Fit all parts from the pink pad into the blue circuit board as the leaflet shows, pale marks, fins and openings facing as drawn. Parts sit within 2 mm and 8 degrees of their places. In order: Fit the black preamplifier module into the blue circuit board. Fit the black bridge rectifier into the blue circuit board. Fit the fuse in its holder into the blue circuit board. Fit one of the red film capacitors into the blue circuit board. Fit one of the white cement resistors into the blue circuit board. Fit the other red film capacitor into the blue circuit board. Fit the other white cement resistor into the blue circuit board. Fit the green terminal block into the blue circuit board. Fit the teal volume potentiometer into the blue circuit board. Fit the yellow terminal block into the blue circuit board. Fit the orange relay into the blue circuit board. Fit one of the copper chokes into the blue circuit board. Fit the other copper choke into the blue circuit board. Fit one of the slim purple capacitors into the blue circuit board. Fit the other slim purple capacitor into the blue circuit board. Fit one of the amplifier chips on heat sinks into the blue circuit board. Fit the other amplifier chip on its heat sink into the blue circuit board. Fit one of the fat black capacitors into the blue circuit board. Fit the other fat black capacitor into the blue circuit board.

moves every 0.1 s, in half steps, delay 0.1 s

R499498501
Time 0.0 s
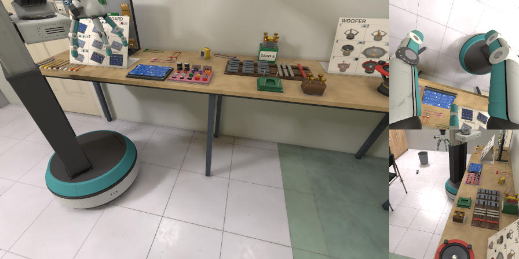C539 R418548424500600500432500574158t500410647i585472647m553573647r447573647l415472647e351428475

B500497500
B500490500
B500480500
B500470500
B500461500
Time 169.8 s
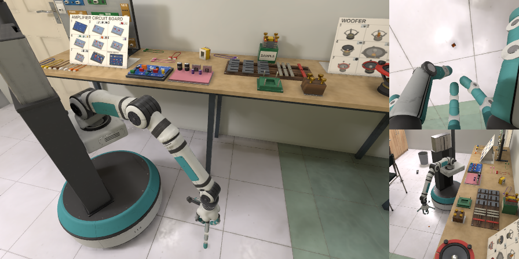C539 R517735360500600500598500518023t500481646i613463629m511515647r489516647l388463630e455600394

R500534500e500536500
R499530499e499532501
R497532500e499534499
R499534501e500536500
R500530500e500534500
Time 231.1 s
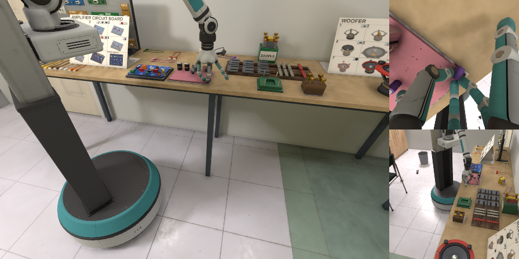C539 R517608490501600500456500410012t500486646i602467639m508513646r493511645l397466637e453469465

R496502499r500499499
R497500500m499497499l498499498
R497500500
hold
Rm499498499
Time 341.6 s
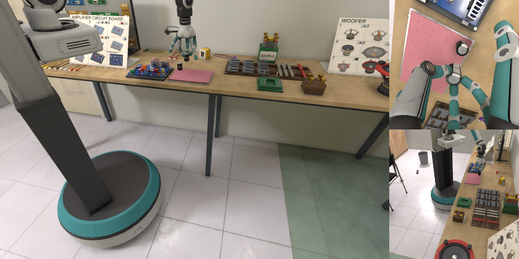C539 R488585528501600500562500579026t500479646i598468640m513517647r487517647l400467639e431452480

R460488504499440501500
R444496507499416501500
R432498508501398501500
R427498508501390501500
R427498508500390500500
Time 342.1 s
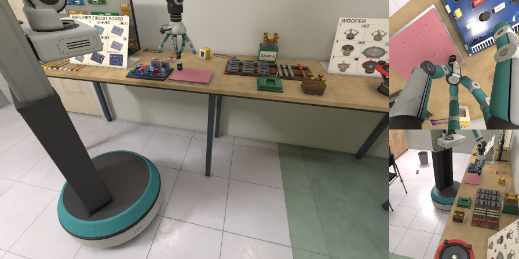C539 R473584530500600500490500600026t500479646i598468640m513517647r487517647l403468641e424447481

R427498511500390500500
R427498511501390501500
R427500508501390501500
R428498509500388500500
R427498508500388500500
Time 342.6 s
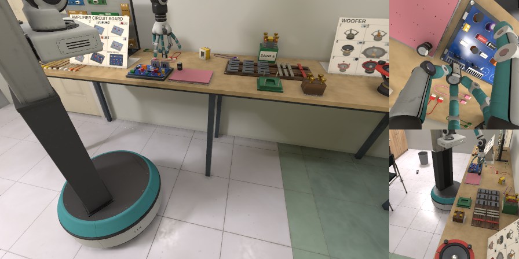C539 R451584533500600500405500533026t500479646i598468640m513517647r487517647l403468641e414442482

R428498509500390500500
R428498509501390501500
R429498508501392501500
R438498507500406500500
R449500504500422500500
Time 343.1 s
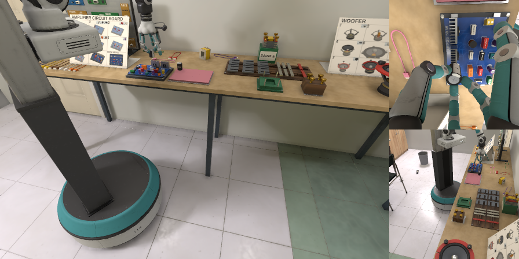C539 R433584536500600500418500442026t500479646i598468640m513517647r487517647l403468641e405439483

R466510504501448501500
R482524499501472501500
R493540499500488500500
R499550499
R501542499
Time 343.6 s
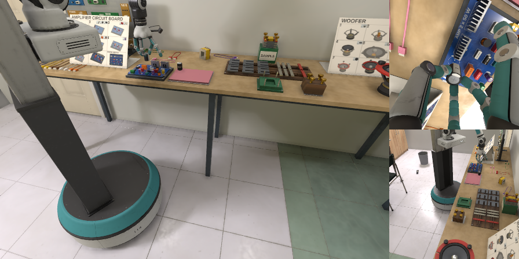C539 R430593537500600500432500427026t500479646i598468640m513517647r487517647l403468641e406443489

R500528497
R498512496
hold
hold
R501498499
hold
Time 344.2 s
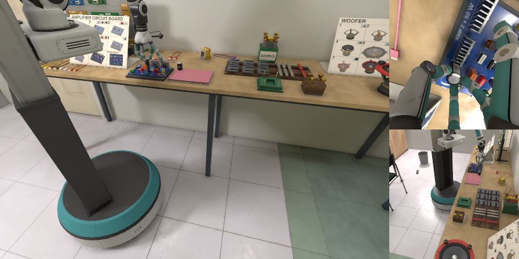C539 R430597537500600500431500427026t500479646i598468640m513517647r487517647l403468641e407445491

hold
R500500497
R503502497
R503504497
R500504497
R499504499
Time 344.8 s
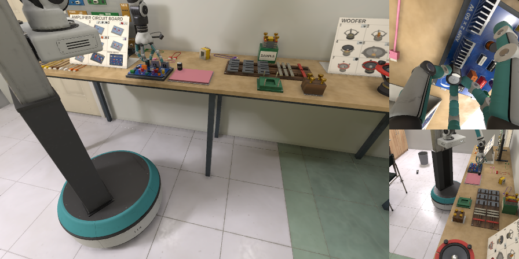C539 R430598537500600500431500427026t500479646i598468640m513517647r487517647l403468641e407446492

R500502497
R500500497
hold
hold
R500500497t500503499m498498499r501498499
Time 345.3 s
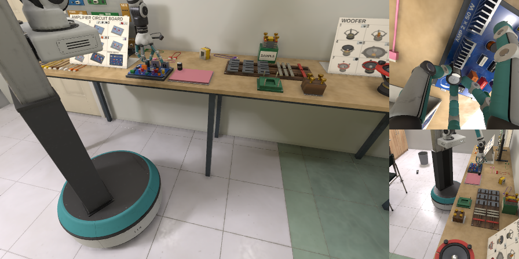C539 R430599537500600500431500427026t500479646i598468640m513517647r487517647l403468641e408447492

R500502497t500500501m500499500r500499500
Rt500499500m500501500r500501500
Rm501501500r500501500
Rt500499499m501501500r499501500
Rt500499500m501501500r499501500
Rt500498500m501502500r499502500
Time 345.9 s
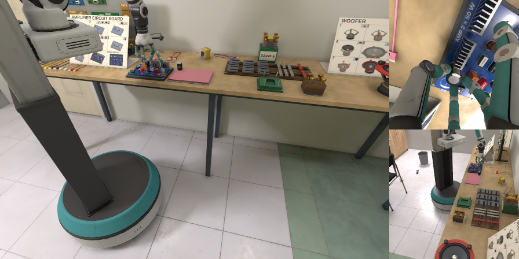C539 R430599537500600500431500427031t500476647i598468640m514519647r486519647l403468641e408447493

Rt500499500i502499499l498499499
Ri508497494l491497494
Ri510497493l489497492
R500494497i510497492l489497492
R500486497i507498494l492498493
R500478497i506498495
R503472497i503499498l498499498
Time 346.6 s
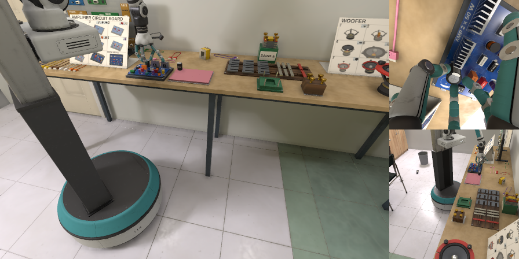C539 R430597536500600500431500427033t500476647i609465632m514519647r486520647l389464631e407445491

R520466497500504500500i502499499l498499498
R541464492500510500500i501500499
R575476488500516500500l497499497
R601490483500520500500
R621498480500524500500
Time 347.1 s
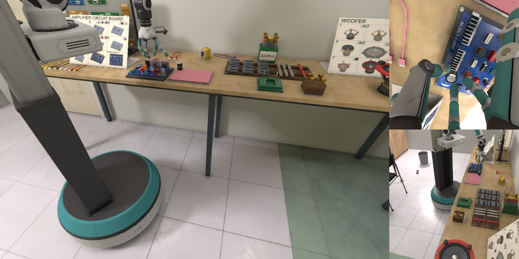C539 R442590535500600500425500433033t500476647i610464632m514520647r486520647l390464632e413444486

R628500481500526500500i502499498l497499497
R624500480500526500500i502499498
R611502481500524500500
R582512486500518497500i504499496
R552524491500510497500
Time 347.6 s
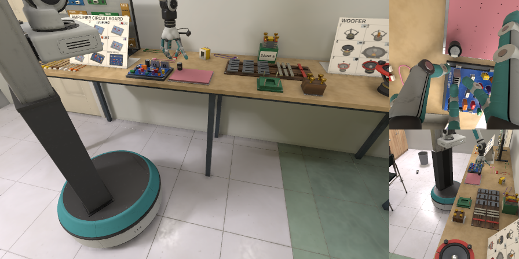C539 R475592530499600500412499453033t500476647i608465633m514520647r486520647l389464631e428452484

R524526495i503499498
R508522497
R500512497i504499496
Ri503499497
R499500499
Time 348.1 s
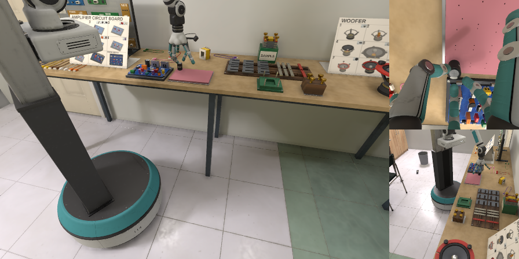C539 R478597530500600500411500455033t500476647i611464631m514520647r486520647l389464631e431456485

R499500499500502500500
hold
R500498497
hold
R501506499
R501516499
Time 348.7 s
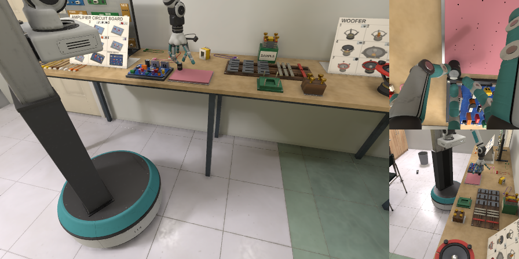C539 R478597530500600500411500455033t500476647i613464629m514520647r486520647l389464631e431456485

R500518497
R500514497t500502500m498498500r502498500
R500508497t500505500m496495500r503495500
R500504497t500505500r503495500
Rt500505500m496495499r504495499
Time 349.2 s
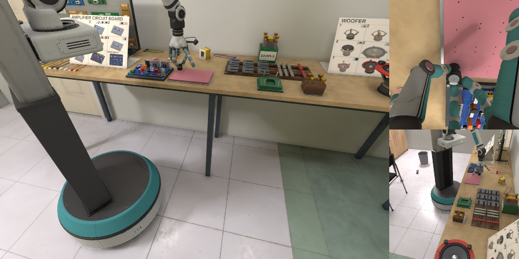C539 R479601530500600500411500455027t500479647i613464629m513517647r487518647l389464631e432459486

Rt500502499m498497498r502497498l498500498
R500500500500498500500t500505497i496501504m497496497r503496497l501500501
Ri494502505l503501503
Rl504501503
R500498497i494502505l504501503
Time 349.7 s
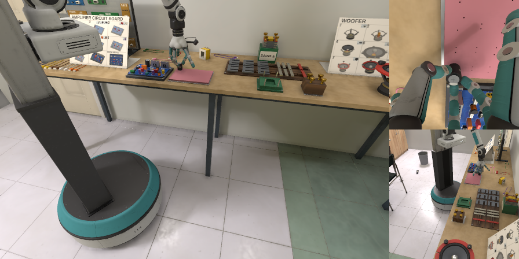C539 R479601530500600500411500454026t500479647i607465634m512516647r488517647l392465633e432459486

R500492497i494502505l503501503
R500484497i494502505l505502504
R500476497
R500470497i499500501l503501502
R500454497
